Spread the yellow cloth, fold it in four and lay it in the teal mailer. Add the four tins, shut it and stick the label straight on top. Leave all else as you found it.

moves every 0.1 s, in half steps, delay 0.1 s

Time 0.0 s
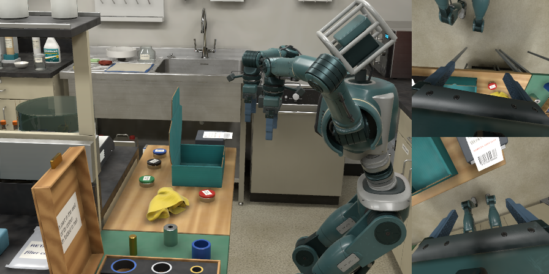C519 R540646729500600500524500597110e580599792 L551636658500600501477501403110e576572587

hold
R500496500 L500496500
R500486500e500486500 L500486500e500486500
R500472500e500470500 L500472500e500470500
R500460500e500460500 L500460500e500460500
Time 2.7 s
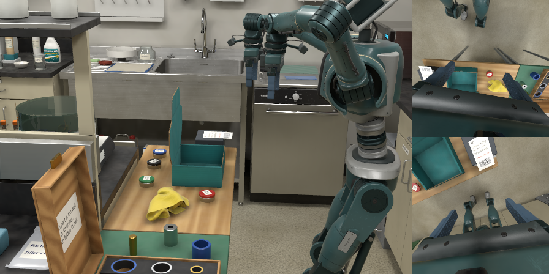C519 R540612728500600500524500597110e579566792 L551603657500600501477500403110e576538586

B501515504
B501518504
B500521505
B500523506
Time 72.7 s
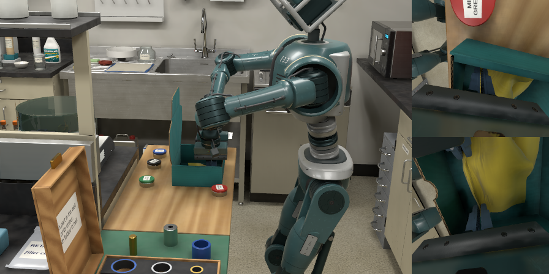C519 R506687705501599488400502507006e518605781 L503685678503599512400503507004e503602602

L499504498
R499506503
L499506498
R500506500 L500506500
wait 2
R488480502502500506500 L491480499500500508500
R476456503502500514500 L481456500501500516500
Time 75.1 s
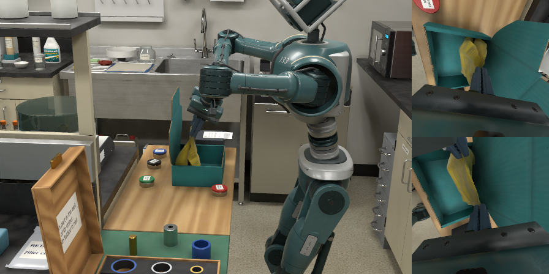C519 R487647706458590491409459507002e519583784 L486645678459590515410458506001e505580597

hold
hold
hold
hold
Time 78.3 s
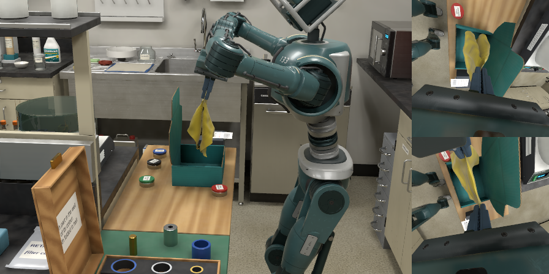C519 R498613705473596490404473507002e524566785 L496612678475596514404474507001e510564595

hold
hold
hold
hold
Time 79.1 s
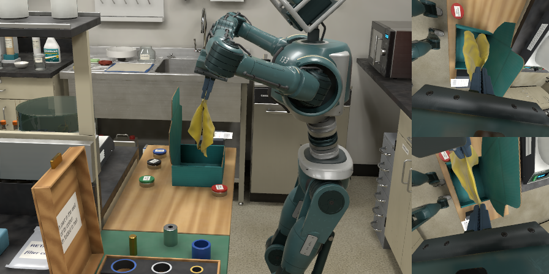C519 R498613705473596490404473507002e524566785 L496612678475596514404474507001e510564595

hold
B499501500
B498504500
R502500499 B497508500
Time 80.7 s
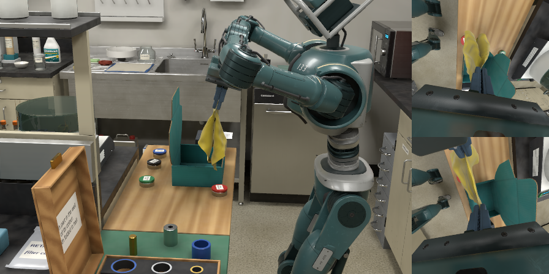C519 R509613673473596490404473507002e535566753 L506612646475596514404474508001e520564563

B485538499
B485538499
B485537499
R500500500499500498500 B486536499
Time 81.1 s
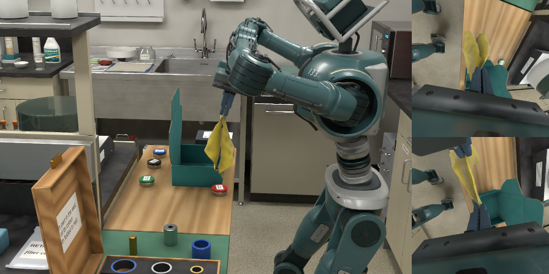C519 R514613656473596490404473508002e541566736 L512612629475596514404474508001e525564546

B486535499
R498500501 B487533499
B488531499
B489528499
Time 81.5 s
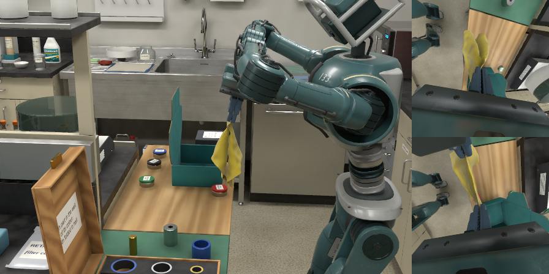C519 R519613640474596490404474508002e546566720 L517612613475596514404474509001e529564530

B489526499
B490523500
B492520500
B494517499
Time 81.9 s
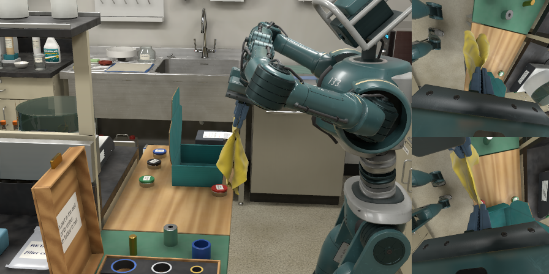C519 R523613628473596490404474508002e550566708 L520612601475596515404474509001e533564518

B495513499
B496509500
B498506500
hold
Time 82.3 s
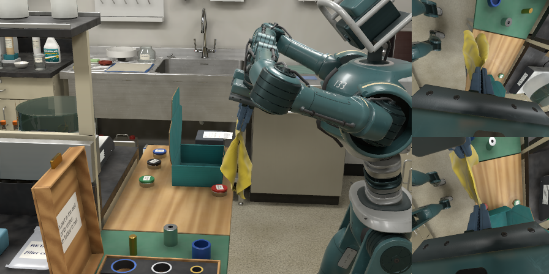C519 R524613622474596490404474508002e552566702 L522612595475596515404474509001e535564512

hold
hold
hold
hold
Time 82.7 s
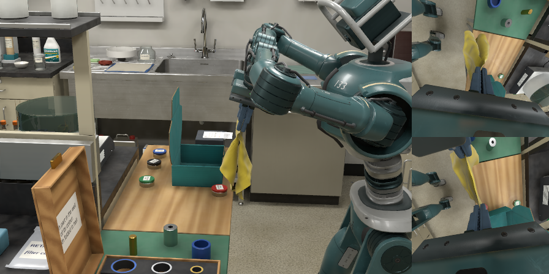C519 R524613622474596490404474508002e552566701 L522612594475596514404474509001e535564511

hold
hold
hold
hold
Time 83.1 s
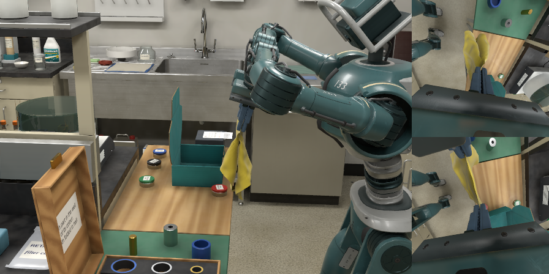C519 R524613622474596490404474508002e552566701 L522612594475596515404474509001e535564511

hold
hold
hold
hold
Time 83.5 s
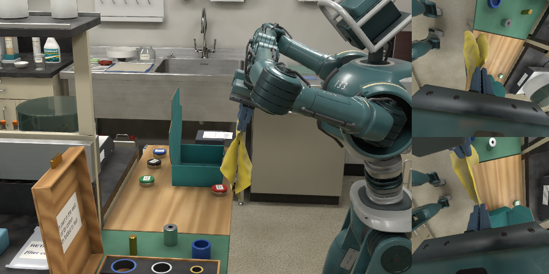C519 R524613621473596490404474508002e552566701 L522612594475596515404474509001e535564511

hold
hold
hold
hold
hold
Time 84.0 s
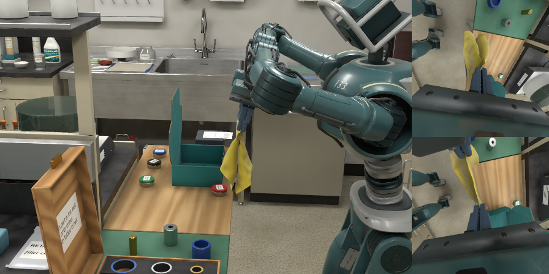C519 R524613621473596490404474508002e552566701 L522612594475596515404474509001e535564511

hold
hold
L500500500500500500518
hold
hold
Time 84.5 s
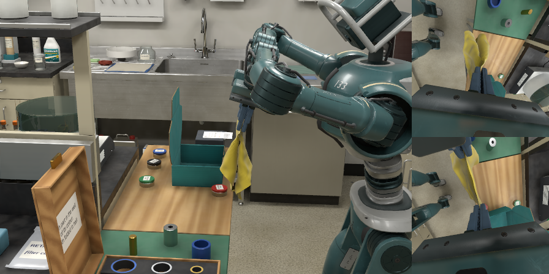C519 R524613621473596490404474508002e552566701 L522612594475596515404474509007e535564511

hold
L500498500500500500511
L500488494
R496498499500502500500 L500480485499498498506
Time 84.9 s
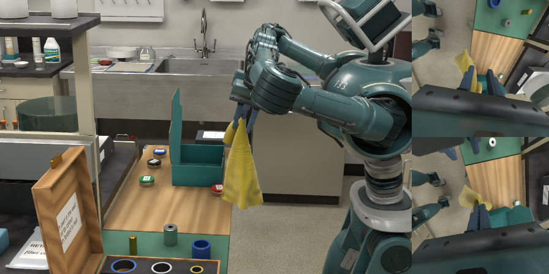C519 R524613622473596490404474508002e552566701 L522612594475596514404474509030e535564511

R470488497500518500500 L501486468502486487500
R440478496499534498500 L500500452505474475500
R425474494499542498500 L498512446508462472500
R420474493498546501500 L499520450511454476500
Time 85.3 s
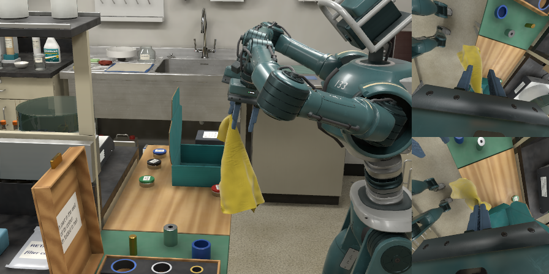C519 R516610621473596495406475525002e550564698 L522610586485598514401486495034e537565505

R420478493496550499500 L498528467515450487500
R420484491493554498500e480488450 L497536484519450500500e525520459
R421496487489556499500e480492450 L494542495521450508500e523516466
R422504485485558500500 L494544502523448514500
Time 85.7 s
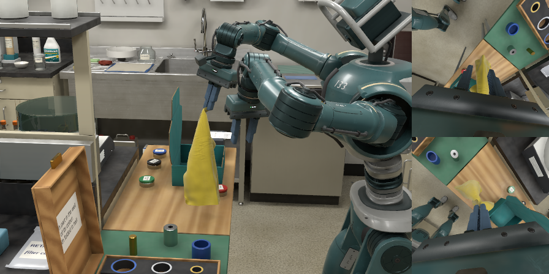C519 R498606619474596502423478560002e545562687 L521617580485596522410496457034e542571495

R424510484484558501500 L495546504522448516500
R426512483483558499500 L494546506521448514500
R429516482485558498500 L491548511520450517500
R436520484485556498500 L490550514519450519500
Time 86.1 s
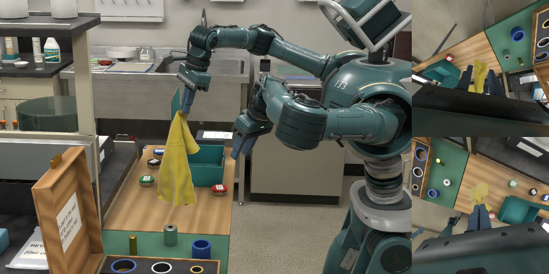C519 R481608615476597502457487590002e540564676 L520627581464589527434496425034e545575491

R458532486487550493500 L492550521517456520500
R482544489488544489500 L492550530513462521500
R503550491492534488500e493520483 L492548534510468520500
R515548493494526487500 L491544538508472518500e450536581
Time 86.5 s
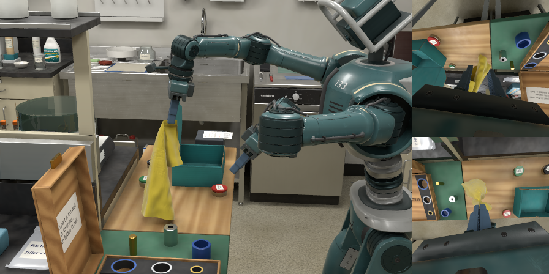C519 R474616612482598502492497600002e536569665 L518639586443579521462497408034e536583500

R521546493493522485500 L493544538506474519500
R522544495495520485500 L493546538507474521500
R512528498497512490500 L493546538506474519500
R504508499 L495544537506476519500
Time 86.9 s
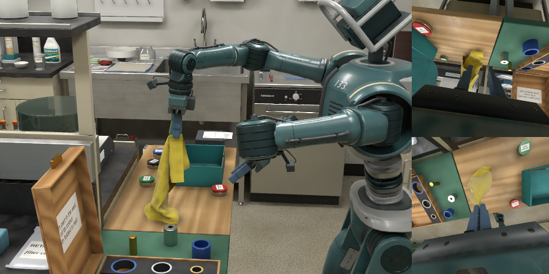C519 R478626611493600501508500600002e535574664 L516649595428569512481498402034e526593519

L495544537506476519500e491554586
L496542533505476517500e498548580
L498524520504486511500e502530547
L500508506
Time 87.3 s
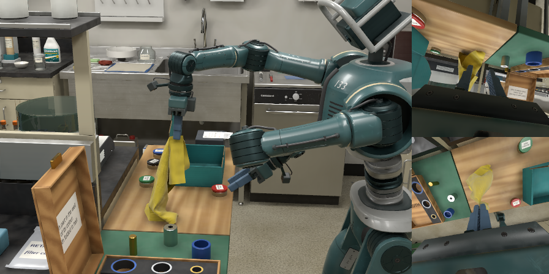C519 R478626611493600500509500600002e535574664 L515658602419558501499500400034e524605538

hold
hold
hold
hold
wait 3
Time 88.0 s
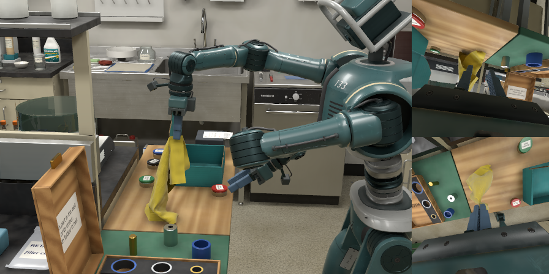C519 R478626611493600500509500600002e535574664 L515659602418557501500500400034e524606540

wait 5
L471494503489494504497
L444490503479490507500
L433488506475490508500
L433486506475490508500e497476537
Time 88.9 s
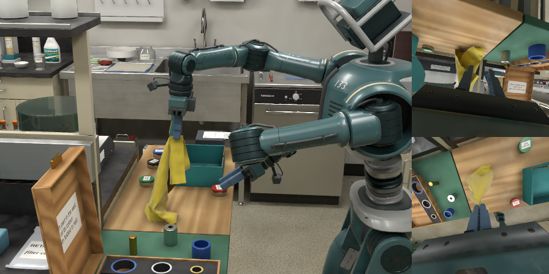C519 R478626611493600500509500600002e535574664 L507657603417554491505490401031e524605542

L432486504475488508500
L434486504475488508500
L442490501481492506500
L449494497489496504500
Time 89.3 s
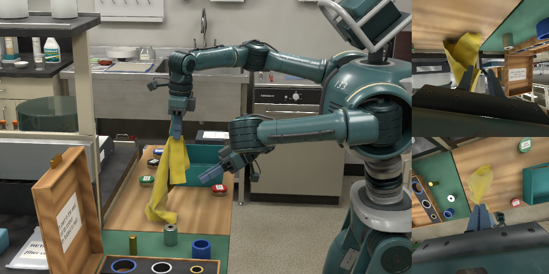C519 R478626611493600500509500600002e535574664 L492654604415546474514472405031e524601550

L458496492494498502500
L463498490e498488494
L465500488
L467500489
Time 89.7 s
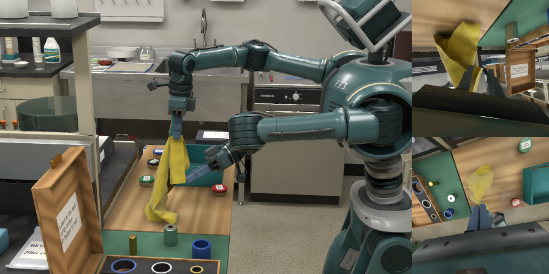C519 R478626611493600500509500600002e535574664 L483653602415544470516468406031e523599550

L481502493
hold
hold
L500500500500500500468
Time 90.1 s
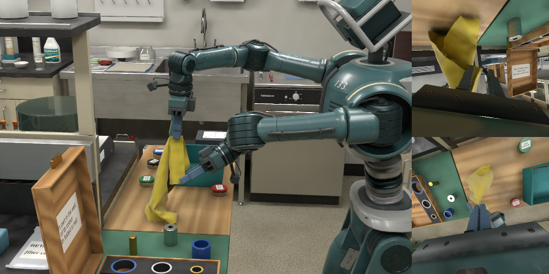C519 R478626611493600500509500600002e535574664 L480654601415544471516469406031e523599548

L500500500
hold
hold
hold
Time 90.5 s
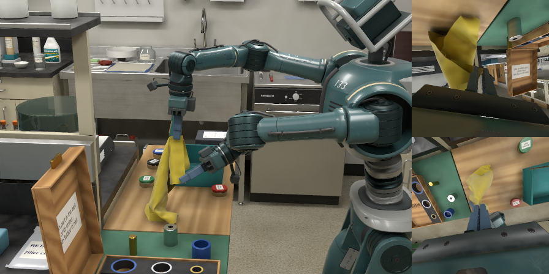C519 R478626611493600500509500600002e535574664 L480654601415544471516469406005e523599548

hold
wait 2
R500500500500500500518
hold
hold
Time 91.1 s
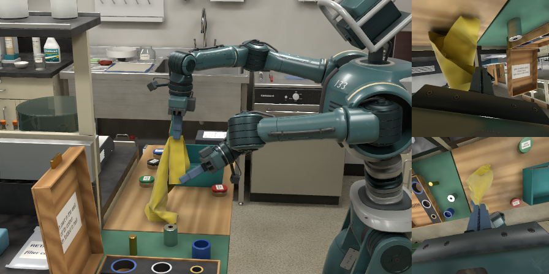C519 R478626611493600500509500600004e535574664 L480654601415544471516469406001e523599548

hold
hold
hold
R501492504500500500510
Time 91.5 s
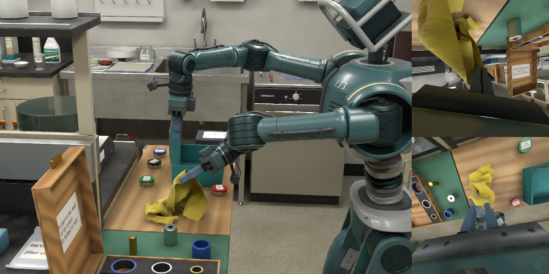C519 R478626611493600500509500600020e535574664 L480654601415544471516469406001e523599548

R501480510
R509478529501498502517
R522490552500494506500
R532500568500490508500 L501486496506506492500
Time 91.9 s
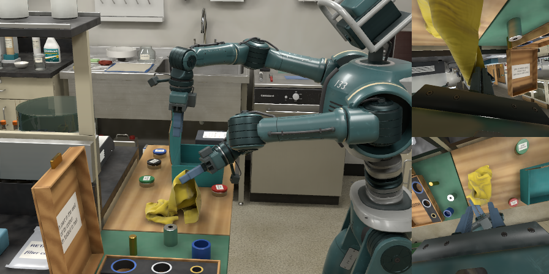C519 R479623614493600501508500600039e536573668 L480654601415544471516469406001e523599548

R536502577501488510500e533492599 L501462489518518478500
R542506573500486513500e542494600 L501440483528526468500
R547518565499484517500e547504596 L502430480529530464500
R549532550500484521500 L500424485517540461500
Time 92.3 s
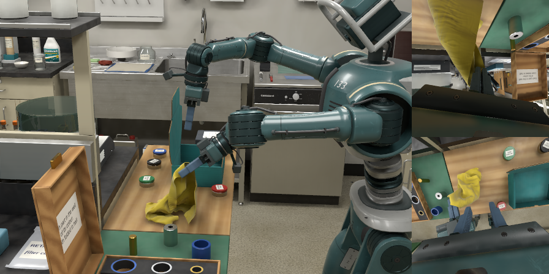C519 R487624630484599499499500600040e543571690 L480646599420559487501479402001e523592534

R551544528498486526500 L493418492497552463500
R551552509497486530500 L487418498478560469500
R552554500497486530500 L482422503461568476500e511436496
R548554493497486530500 L479428507452572481500e503442524
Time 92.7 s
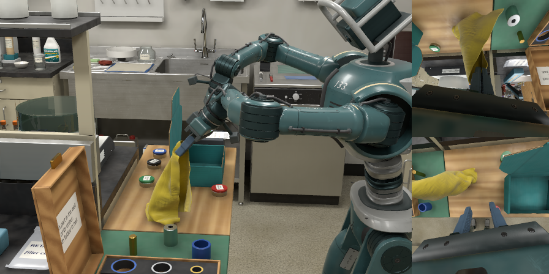C519 R498632637465593495487501599040e553576707 L479629596440579512461484409001e528579517

R543552484496486528500 L479432507449572484500e500450540
R537548476496488526500 L476436505448574489500
R528542470495490525500 L476438505450576495500
R523538466494492521500 L475442508453578498500
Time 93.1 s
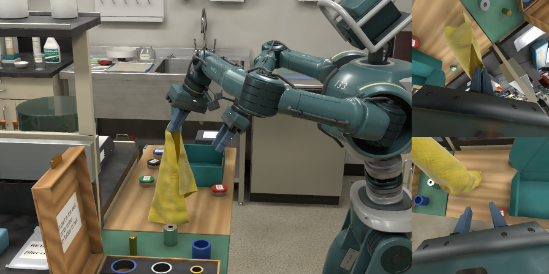C519 R508644634446583487477500597040e557583713 L474613598456590509419465454001e528568524

R520534462494492521500 L475446508456578501500
R517532461496492520500 L474450510459580504500
R517532459496494520500 L474456512461582508500e506478532
R519534459494494521500 L476466512463580509500e504482526
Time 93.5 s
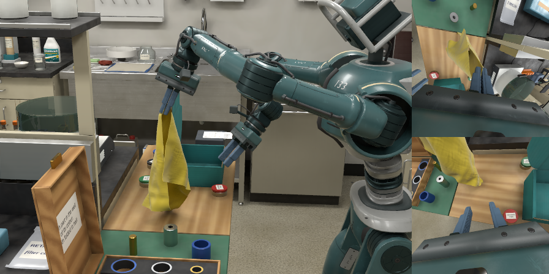C519 R512652626434573480471500596040e554593710 L468601600460592503410460520001e528563534

R519534461493492519500 L483482512466576506500e500494521
R514524471496494514500 L495510512475560501500e497506509
R504510486 L511544509486534496500e492518496
L524562503493514492500e492522488
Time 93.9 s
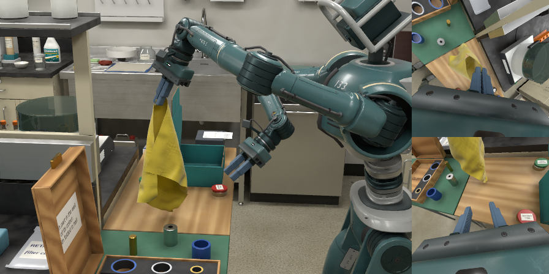C519 R516658618426562474467500594040e551604705 L465597602458591504437469571001e528561539

R500500500 L535560499498502488500
L543548497502496487500
L549538495502492485500
L551532495500492485500
